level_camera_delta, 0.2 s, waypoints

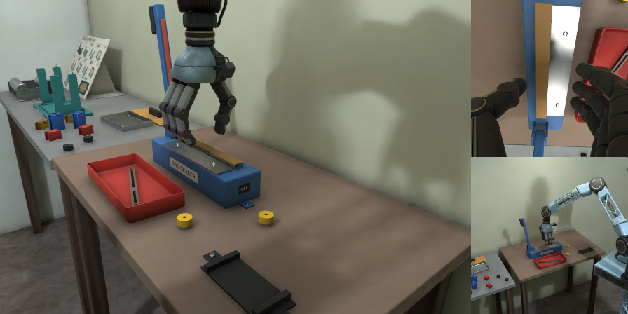R -71 232 771, 0 100 1, -79 0 -61, 70, tips 0 -47 175, 30 47 178, 0 46 178, -30 47 178. Camera 355, 0 36 93, 100 -1 0

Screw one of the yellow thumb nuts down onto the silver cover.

R500492500500500500501t500500500i500499500m500500500r500500500
